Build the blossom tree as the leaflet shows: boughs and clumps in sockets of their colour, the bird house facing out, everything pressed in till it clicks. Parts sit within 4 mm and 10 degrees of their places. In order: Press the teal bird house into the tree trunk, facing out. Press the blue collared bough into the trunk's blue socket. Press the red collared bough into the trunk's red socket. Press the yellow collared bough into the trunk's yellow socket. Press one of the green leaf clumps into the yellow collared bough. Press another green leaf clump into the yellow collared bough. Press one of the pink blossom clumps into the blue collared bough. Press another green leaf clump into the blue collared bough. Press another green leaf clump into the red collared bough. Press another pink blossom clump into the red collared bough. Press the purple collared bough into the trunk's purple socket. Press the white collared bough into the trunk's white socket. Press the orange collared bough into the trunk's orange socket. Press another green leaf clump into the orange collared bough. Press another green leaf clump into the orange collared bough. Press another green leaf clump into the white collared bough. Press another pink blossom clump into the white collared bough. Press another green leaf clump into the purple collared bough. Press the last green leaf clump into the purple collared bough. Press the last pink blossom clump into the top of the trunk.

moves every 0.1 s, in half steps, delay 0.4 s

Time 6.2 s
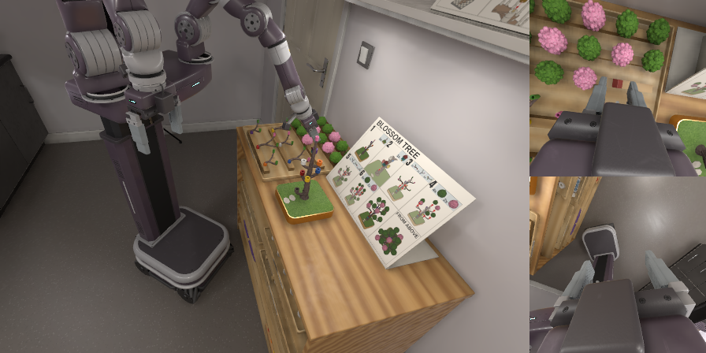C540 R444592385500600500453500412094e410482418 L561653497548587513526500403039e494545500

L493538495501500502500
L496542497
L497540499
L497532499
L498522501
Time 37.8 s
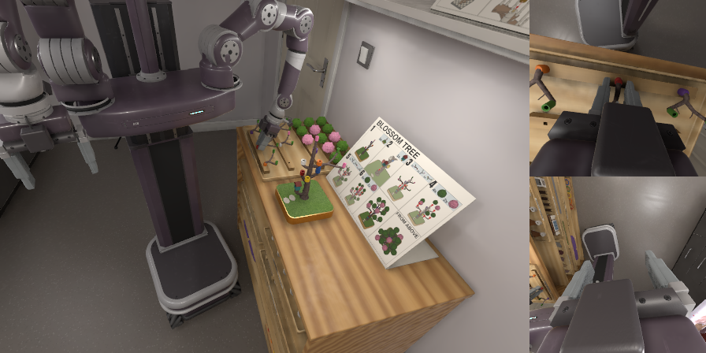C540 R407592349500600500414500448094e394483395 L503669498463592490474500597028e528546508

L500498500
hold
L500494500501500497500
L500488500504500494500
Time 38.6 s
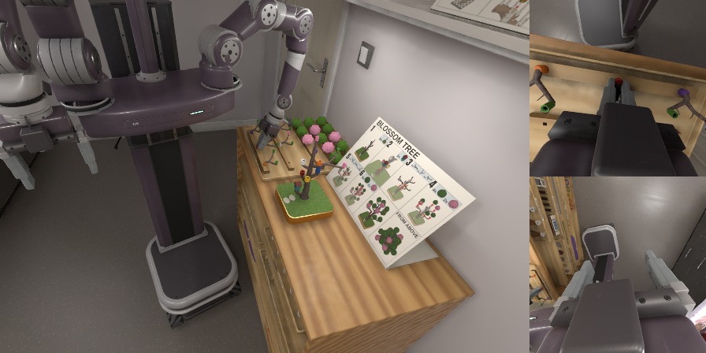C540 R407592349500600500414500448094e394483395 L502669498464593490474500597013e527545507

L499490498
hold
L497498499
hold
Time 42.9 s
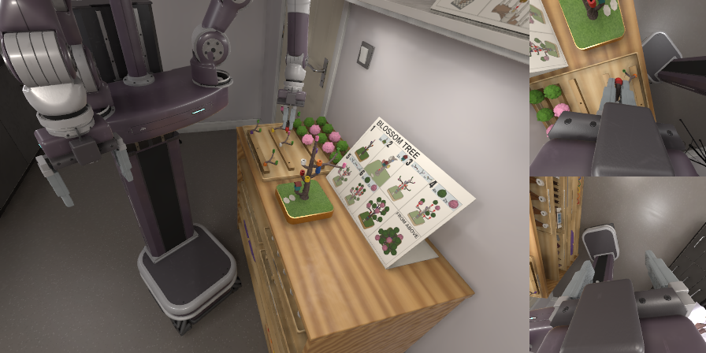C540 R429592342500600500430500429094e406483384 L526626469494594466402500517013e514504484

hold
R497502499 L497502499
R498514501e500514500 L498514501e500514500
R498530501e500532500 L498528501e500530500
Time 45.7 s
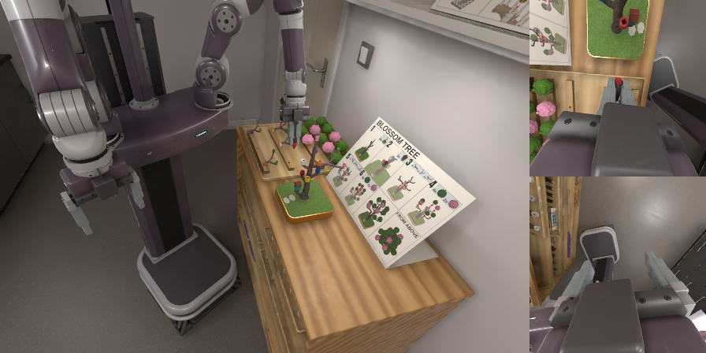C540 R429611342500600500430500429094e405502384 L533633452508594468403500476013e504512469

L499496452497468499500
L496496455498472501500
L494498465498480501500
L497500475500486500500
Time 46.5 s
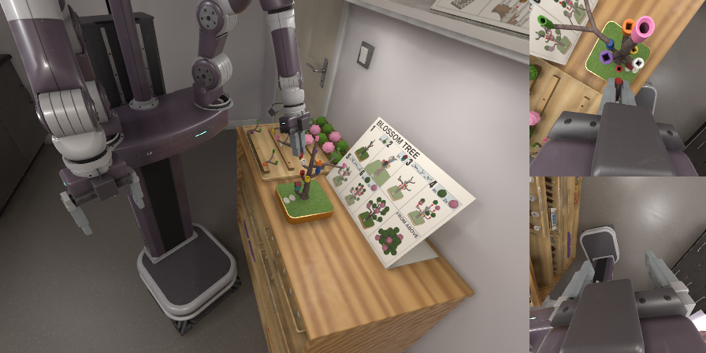C540 R429611342500600500430500429094e405502384 L535630432522594474423500436013e496512456

hold
hold
L497498504
hold
hold
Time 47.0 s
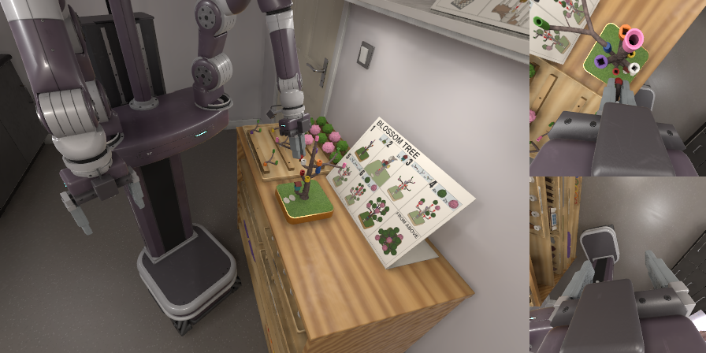C540 R429611342500600500430500429094e406502384 L535630431522594474424500435013e496512456

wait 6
L506510495500498500500
L515524490
L515530490
L509530496500500500500
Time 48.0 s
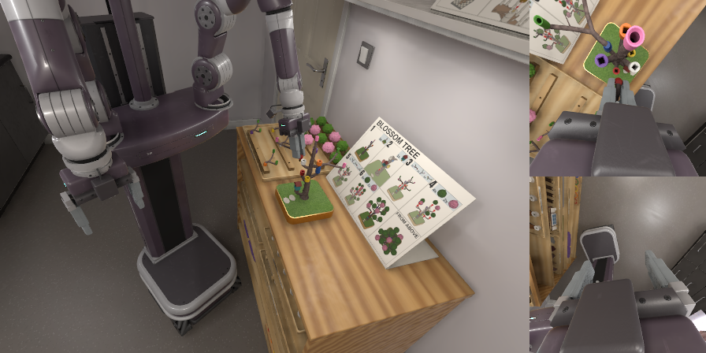C540 R429611342500600500430500429094e406502384 L534630431522594474424500435013e496512456

L502526499
L498522501
L498518501
L498516501e507516497
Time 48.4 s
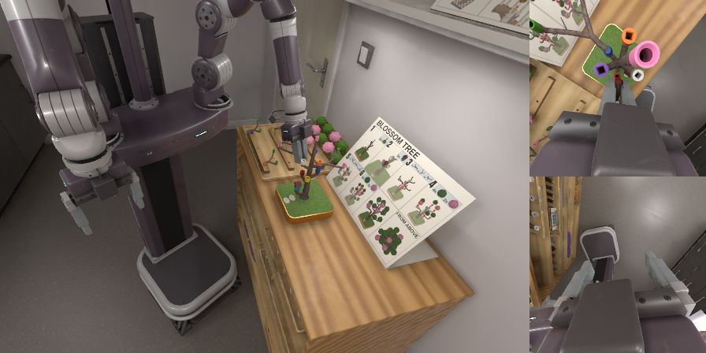C540 R429611342500600500430500429094e405502384 L537636429522594475425500434013e500518454

L498510501e507506497
hold
hold
L496504502501500502510
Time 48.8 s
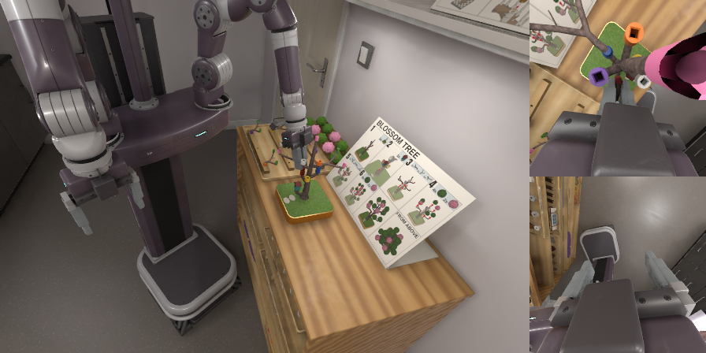C540 R429611342500600500430500429094e406502384 L537641429522594475425500434012e501522453

L496504502501500502507
hold
hold
L499496503502498499500
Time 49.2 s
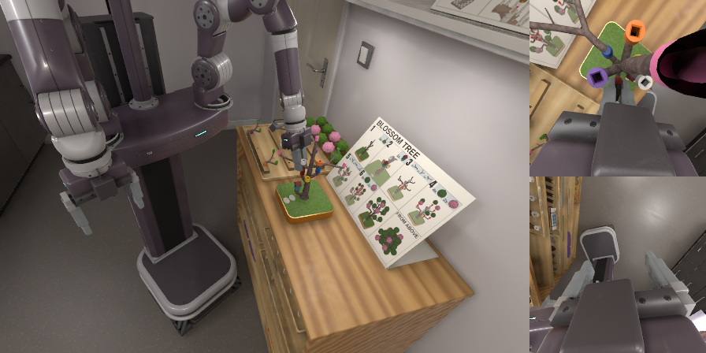C540 R429611342500600500430500429094e406502384 L537641429522594474425500434012e501522453

L498488501500496500500
L498482501500494500500
L498486501
L498492501
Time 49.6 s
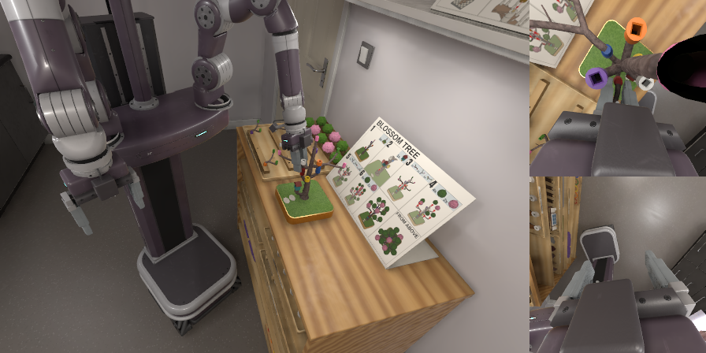C540 R429611342500600500430500429094e406502384 L537642429522594475425500434019e501522453

hold
hold
L498498501
L498498501500500500481
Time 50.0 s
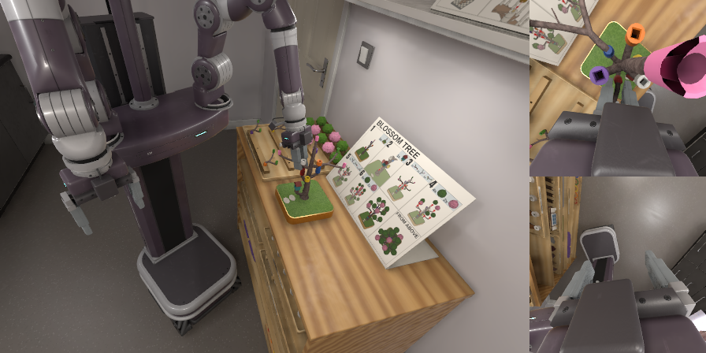C540 R429611342500600500430500429094e406502384 L537639429523594476427500432019e500520453

hold
hold
L498498501
L498502501
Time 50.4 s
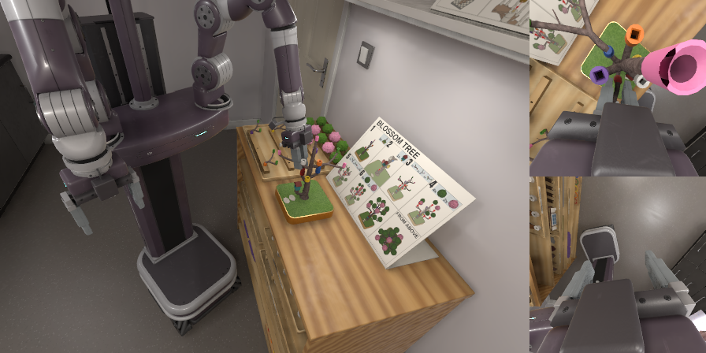C540 R429611342500600500430500429094e406502384 L537639429523594476427500432019e500520453

L498510501
L498516501
L498522501
L498524501
hold
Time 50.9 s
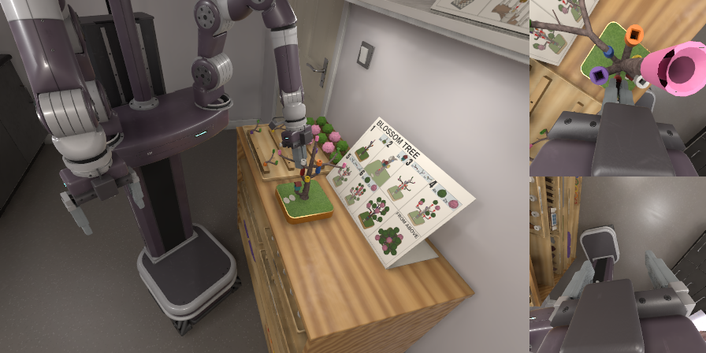C540 R429611342500600500430500429094e406502384 L537639429523594476427500432008e500520453

L498524501
hold
hold
L496510502
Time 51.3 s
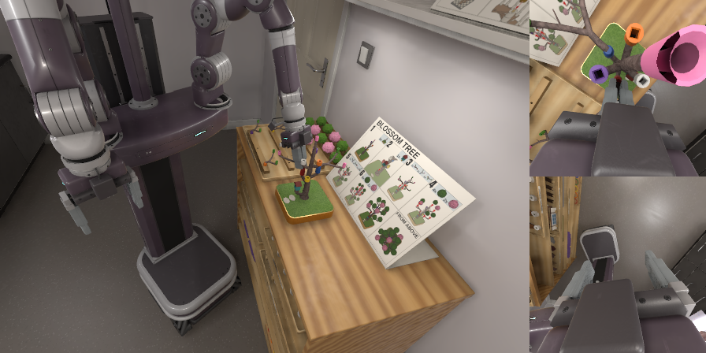C540 R429611342500600500430500429094e406502384 L537639429524594476427501432008e499521453

L496498502
L496494502
hold
L496494502
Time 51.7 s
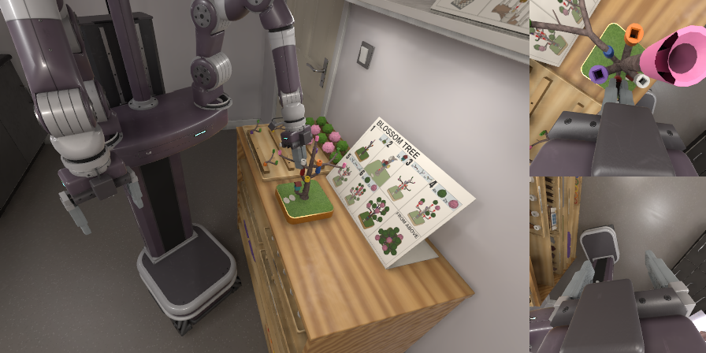C540 R429611342500600500430500429094e406503384 L537639429524594476427501432008e499521453

hold
hold
L496494502500500500514
hold
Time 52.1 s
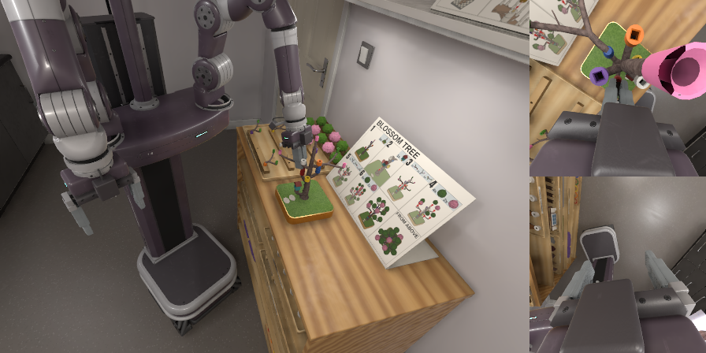C540 R429611342500600500430500429094e405502384 L537639429522594476427500432008e500520453

hold
hold
L498498501
L494484505
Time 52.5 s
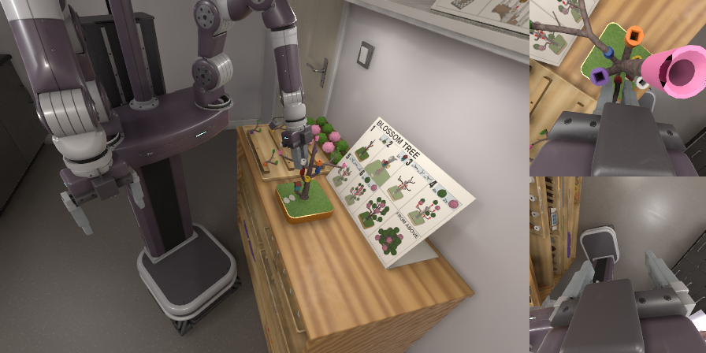C540 R429611342500600500430500429094e405502384 L537639429523594476427500432022e500519453

L492468515
L506462544500498500500
L526468576500496500500
L534480597502488504500
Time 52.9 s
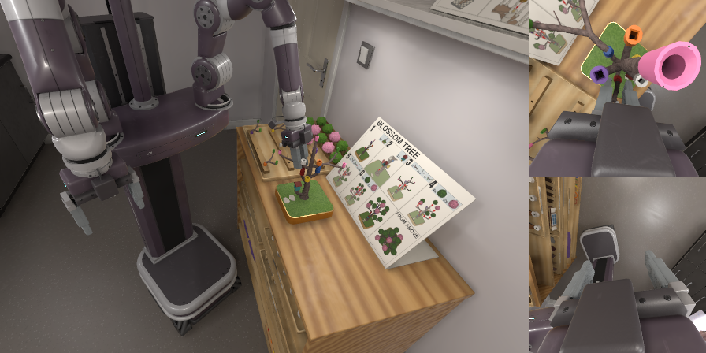C540 R429611342500600500430500429094e406502384 L537637429522594476427500432022e499518454

L532492602503478507500
L524498600506470508500
L515502595509466509500
L507506588511464508500
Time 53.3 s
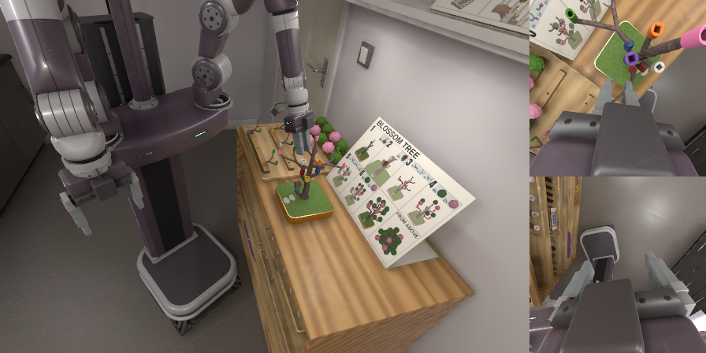C540 R429611342500600500430500429094e406502384 L541630444523595477430499429022e501511462

L502508586511464508503
L496512580509464509500
L492514580510464511500
L486516576510466511500
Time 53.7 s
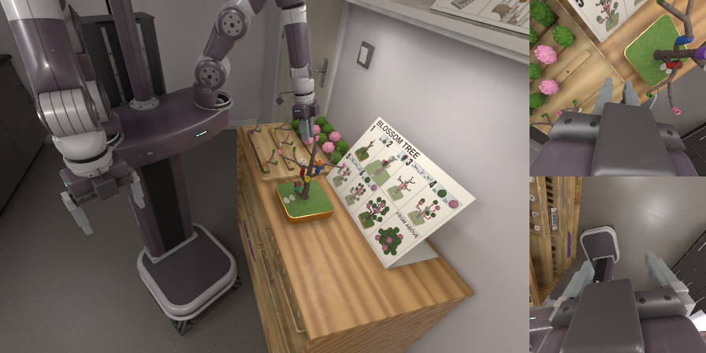C540 R429611342500600500430500429094e406502384 L545631464521597487449499414022e506510471

L479520572510466511500
L475524572511464513500
L474522570511464513500
L471522568509464514500
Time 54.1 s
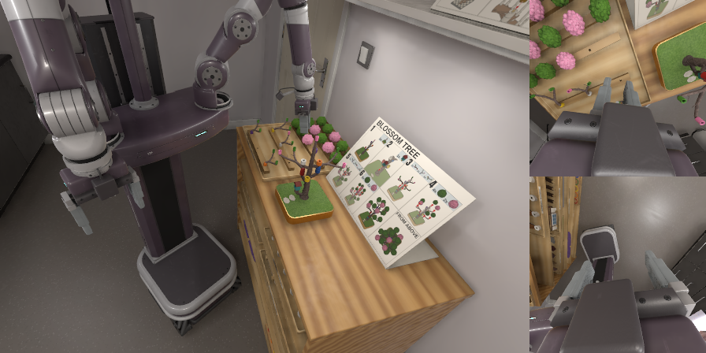C540 R429611342500600500430500429094e406502384 L545633481515599498473502404025e508512477

L471520563507464514500
L479512539503442507500
L494504514503418496500
L498498501503408492500
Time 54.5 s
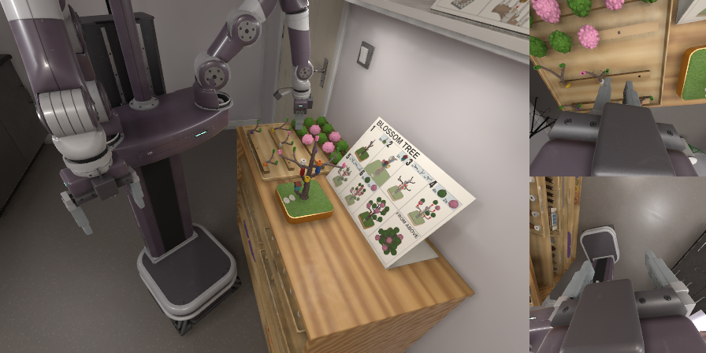C540 R429611342500600500430500429094e406502384 L540638494506600506496506400025e511515483

L499498498500404491500
L498498501500402491500
L498498501500404491500
L497498499500404491500
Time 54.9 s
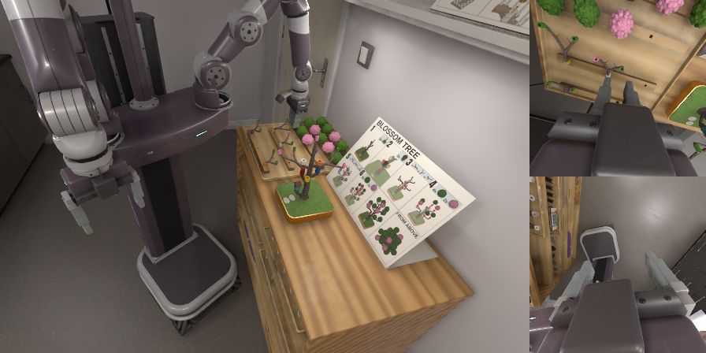C540 R429611342500600500430500429094e406502384 L537641501500600509552508415025e513518487

L498498501499406489500
L498498501499404489500
L497498499500404491500
L499498498500404491500
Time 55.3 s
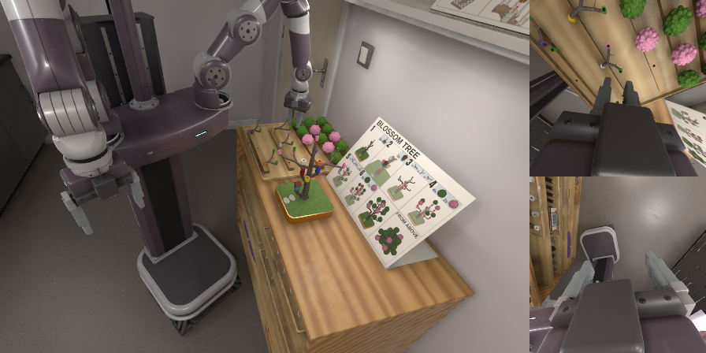C540 R429611342500600500430500429094e406502384 L537641501499600509596503474025e513518487

L499498498499404489500
L497498499499404489500
L495500503498408492500
L486508522502430499500
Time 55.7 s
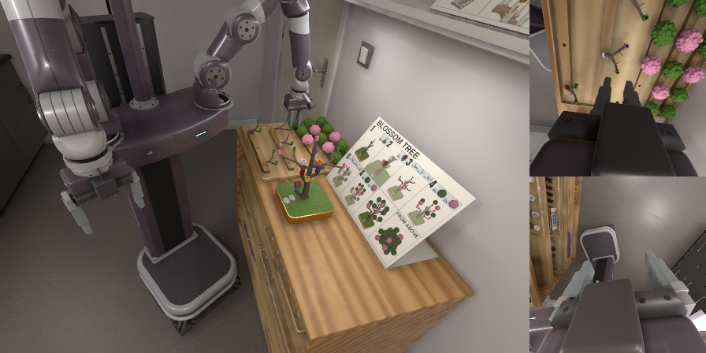C540 R429611342500600500430500429094e406502384 L537641501500600509589496546025e513518487

L476518543504458509500
L470522552502468514500
L469522555502470517500
L471522554502470517500
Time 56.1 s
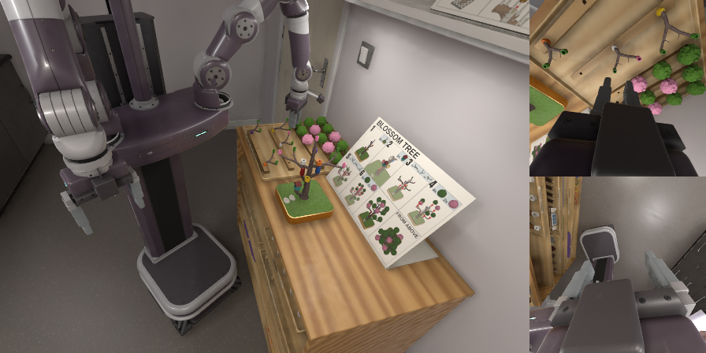C540 R429611342500600500430500429094e406502384 L536641503498600509542492590025e513519488

L472522552501472515500
L472524552498470514500
L472524552498470514500
L471524550496472515500
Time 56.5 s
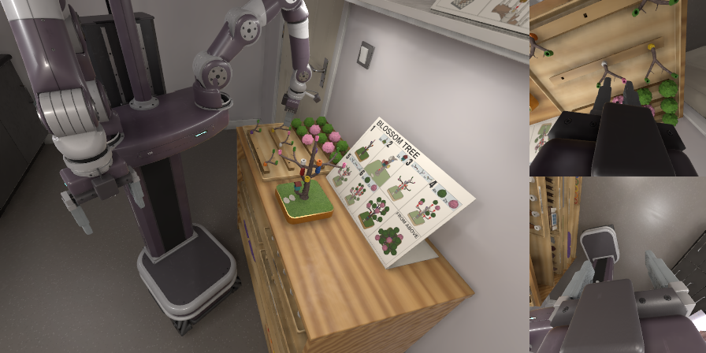C540 R429611342500600500430500429094e406502384 L530647515484598508519495598025e515526497

L473524549496472515500
L475524545497472512500
L474524542496474511500
L478518533497480508500
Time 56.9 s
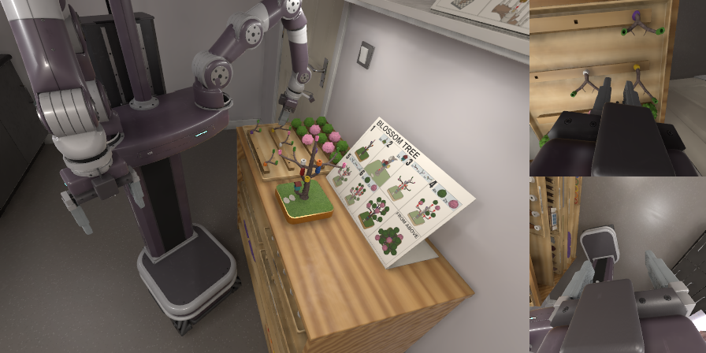C540 R429611342500600500430500429094e406502384 L524653526471596500496498600025e516534508

L484512523498486505500
L492506511499494503500
hold
hold
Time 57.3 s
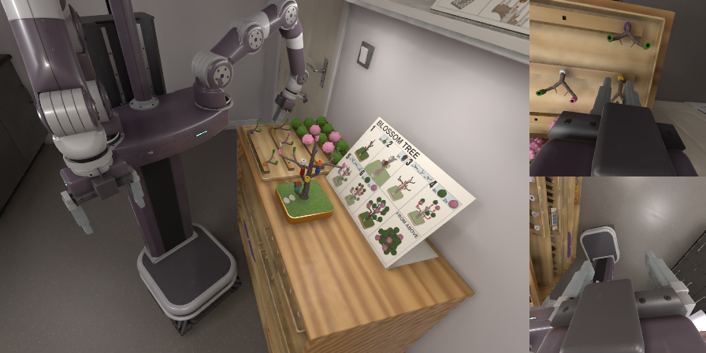C540 R429611342500600500430500429094e406502384 L520658535464593492478500598025e515542516

hold
hold
hold
L499498498
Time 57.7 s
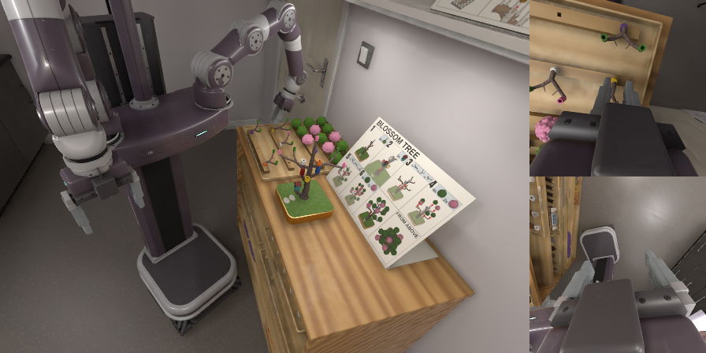C540 R429611342500600500430500429094e406502384 L518659537463592489474501596025e515545519

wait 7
L505514496
L508530494
L506538495
L502538499500500500500
L497528499
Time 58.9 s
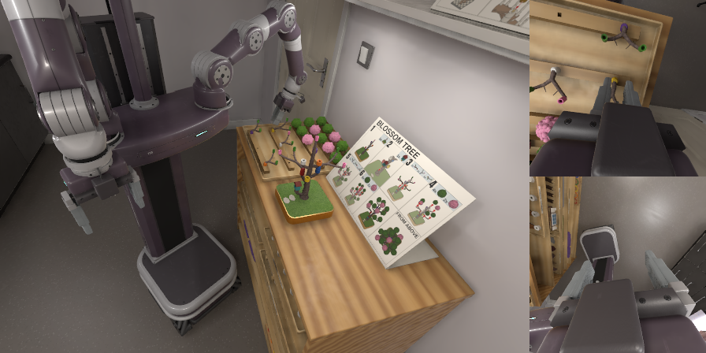C540 R429611342500600500430500429094e406502384 L519659537463592490474500597025e515546519

L496516497
L499508498
hold
hold
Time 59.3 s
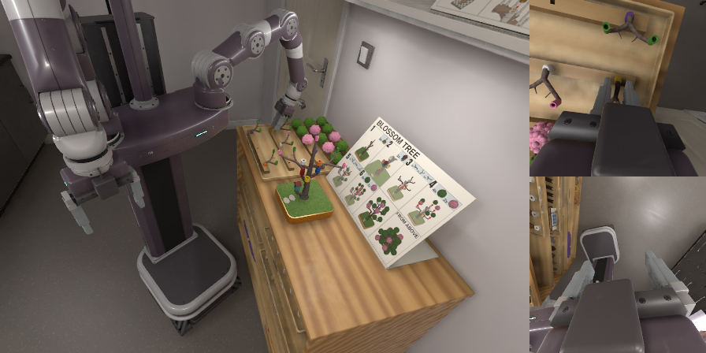C540 R429611342500600500430500429094e406502384 L520668536462592489474501597025e518553520

L498498501500500500475
L497498499
hold
hold
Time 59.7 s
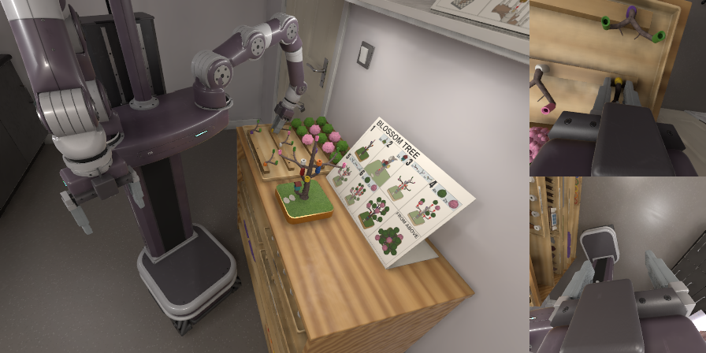C540 R429611342500600500430500429094e406502384 L520670536463592489474501597025e518554520

hold
L497490499502500495500
L497482499503500492500
L497472499502500495500
L497468499
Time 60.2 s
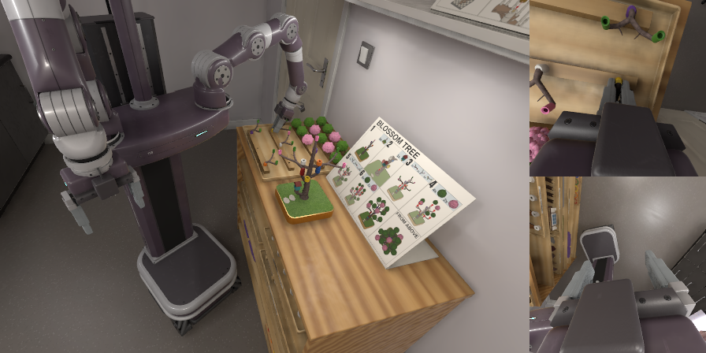C540 R429611342500600500430500429094e406502384 L520670536463592489474501597013e518554520

L499474498
L499484498
hold
hold
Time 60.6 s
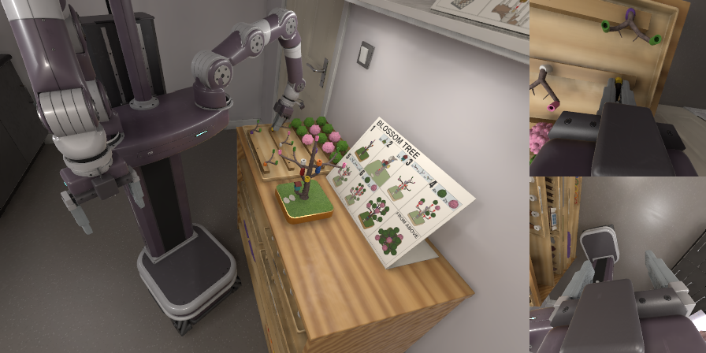C540 R429611342500600500430500429094e406502384 L520665536467594491474500597013e516548519

hold
L498478483500508500500
L499458461500518500500
L497448439500528500500
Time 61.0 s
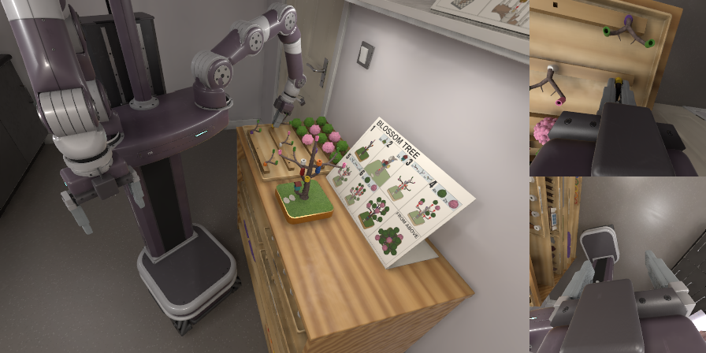C540 R429611342500600500430500429094e406502384 L520663536466594491474500597013e516547519

L496444422500534500500
L494446419498536501500
L492450419498538501500
L493454421498538501500
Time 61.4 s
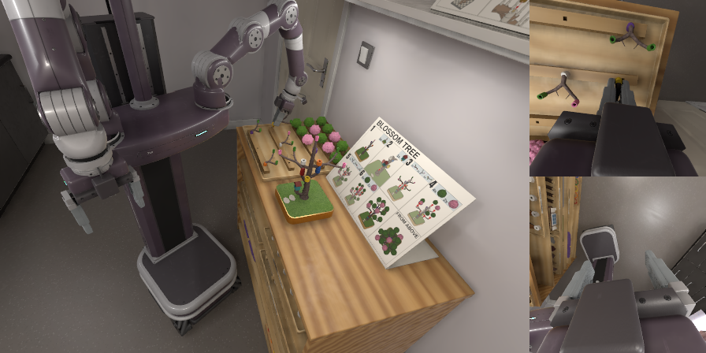C540 R429611342500600500430500429094e406502384 L520656528466594496487500599013e516538512

L494458423496536502500
L492460424496536502500
L492462424498538501500
L493466426498538501500
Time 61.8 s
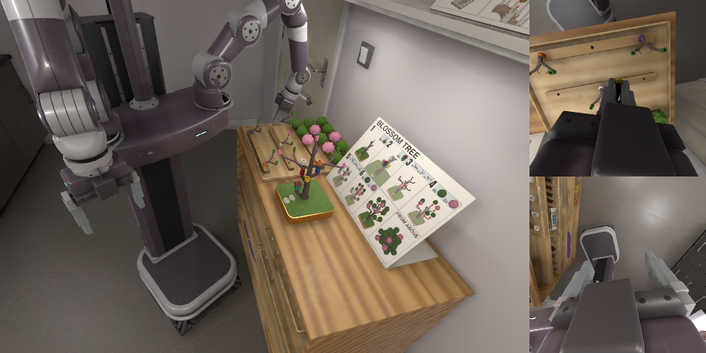C540 R429611342500600500430500429094e406502384 L518644511467594506516499599013e515525496

L493466426498536501500
L494468427498536501500
L494470427498536501500
L494472427498536501500
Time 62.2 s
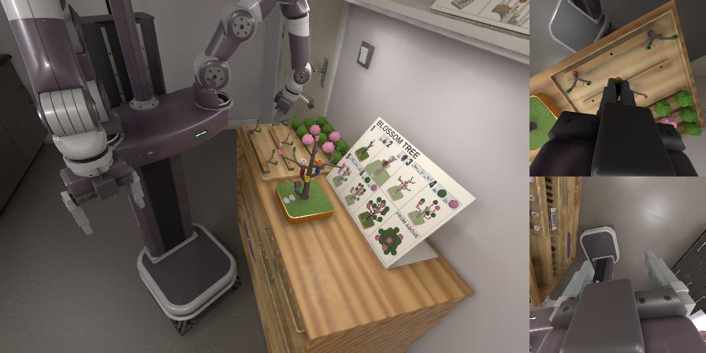C540 R429611342500600500430500429094e406502384 L517636494469594515544500590013e511516480

L495474425498538501500
L497474424496538502500
L498474423496536502500
L499478425498536501500
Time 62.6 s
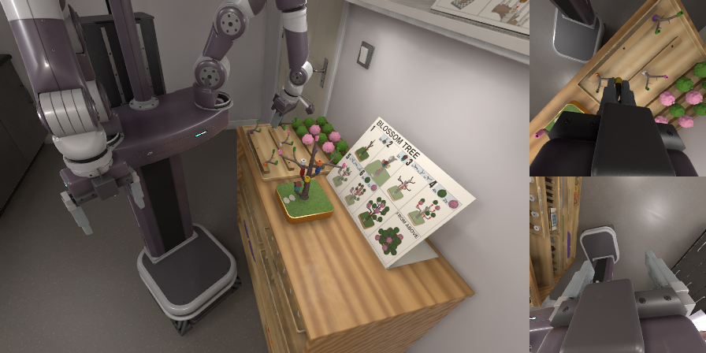C540 R429611342500600500430500429094e406502384 L516629478475594524567500574013e504511466

L501480424498536501500
L504482420498538501500
L506484417498538501500
L511486417498536501500
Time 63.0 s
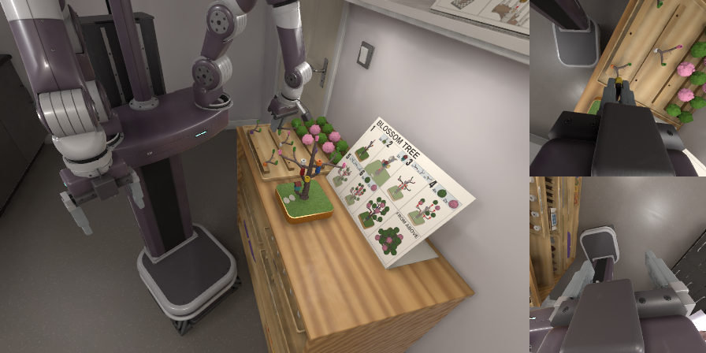C540 R429611342500600500430500429094e406502384 L516625463481594529584500554013e499508457

L515490415497538499500
L523496414497538499500
L530500415498538501500
L542508417498538501500
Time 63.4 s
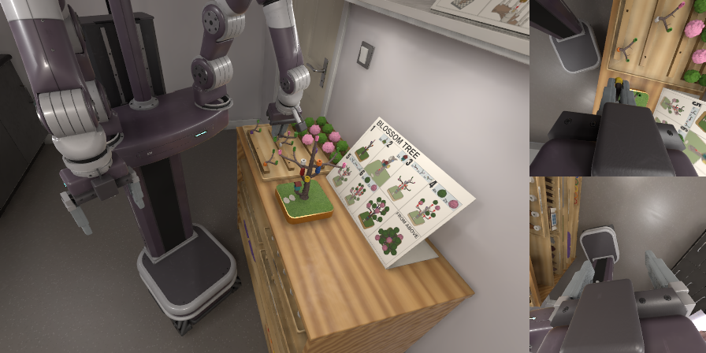C540 R429611342500600500430500429094e406502384 L517621443491594534597500525013e492507446

L556516422497538499500
L568526438497536499500
L575532457499534498500
L564528476498526496500
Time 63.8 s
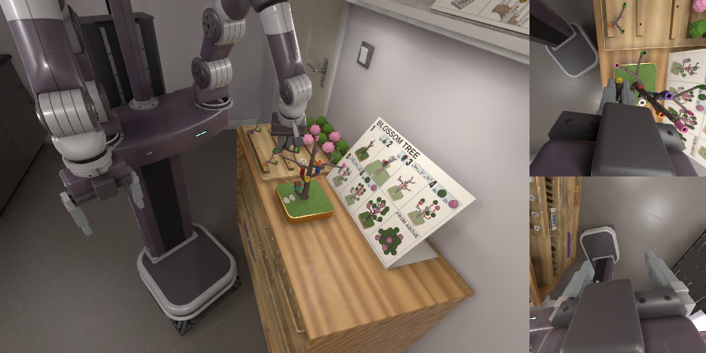C540 R429611342500600500430500429094e406502384 L524621424501594535600501495013e493512435

L547518491498518496500
L523508498
hold
L501498502
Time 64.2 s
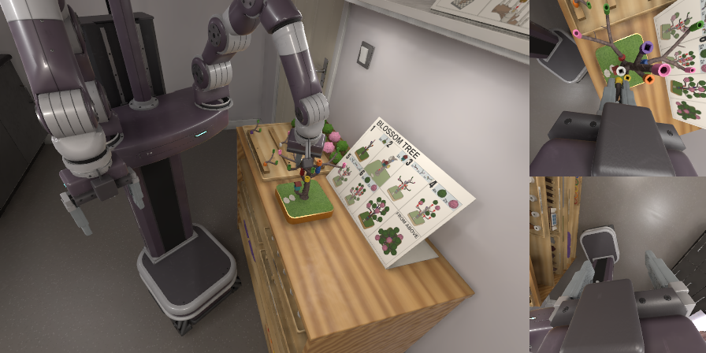C540 R429611342500600500430500429094e405502384 L538627414509594533596501472013e501521428

hold
hold
hold
hold
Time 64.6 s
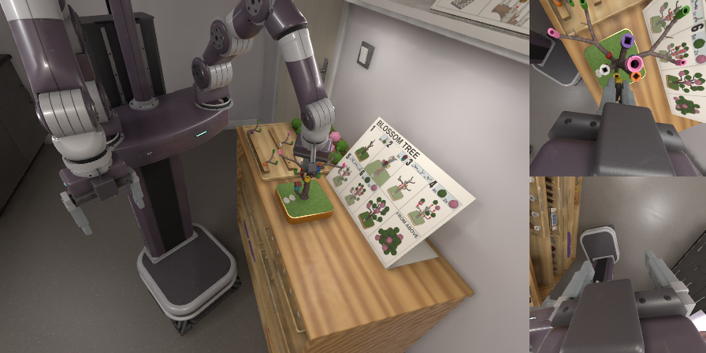C540 R429611342500600500430500429094e405502384 L541629413511594532595500468013e502522427

L499500503
hold
L499498503
hold
hold
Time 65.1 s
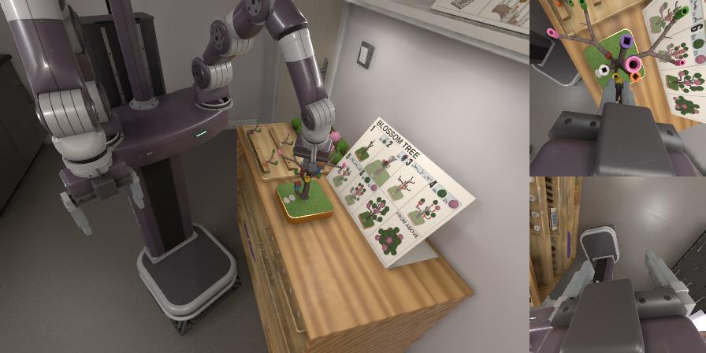C540 R429611342500600500430500429094e405502384 L542629413511594532595500468013e502522428

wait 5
L497510504501500502500
L495522504502500504500
L497524504
L498524501
L498520501500502500500
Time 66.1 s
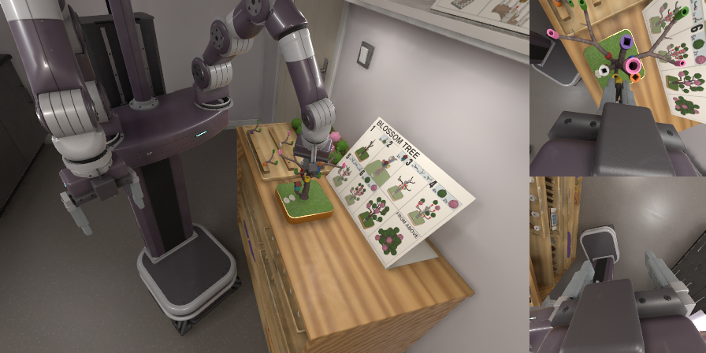C540 R429611342500600500430500429094e405502384 L541630414511594533595500468013e503523427

L498518501
L499516503
L499514503
L498508501
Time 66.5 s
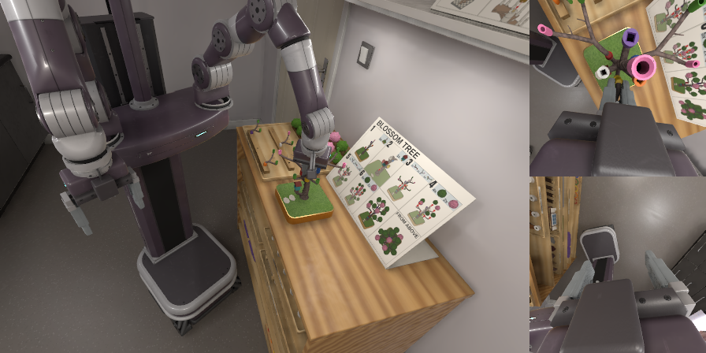C540 R429611342500600500430500429094e405502384 L541635414510594534595502468013e505526425

hold
hold
hold
L499504503498500501510
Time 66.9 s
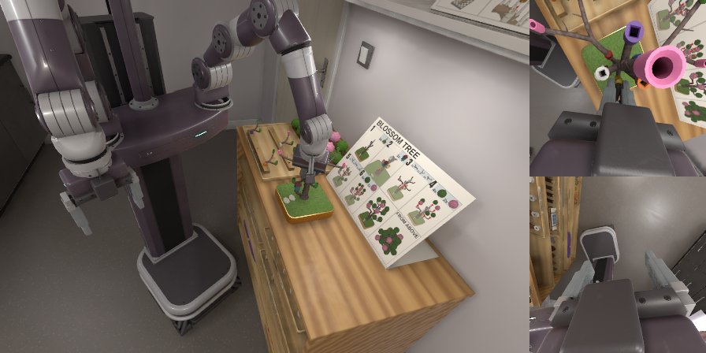C540 R429611342500600500430500429094e405502384 L541638414510594534595502468013e506528424

L499504503498500501507
hold
L499498503500500500500
L498492501500498500500
L498484501500494500500
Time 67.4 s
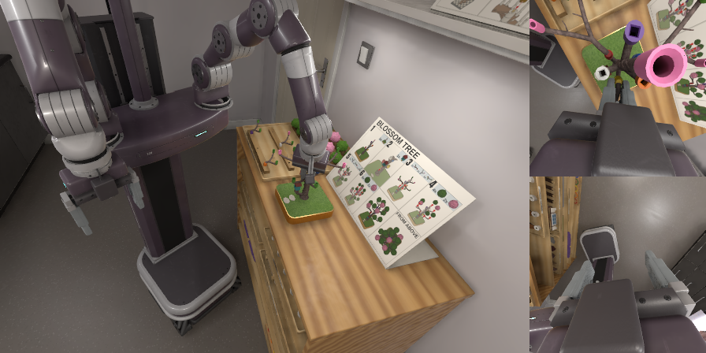C540 R429611342500600500430500429094e406502384 L541638414510594533595502468020e506528424

L498482501
L498488501500498500500
L498494501
hold
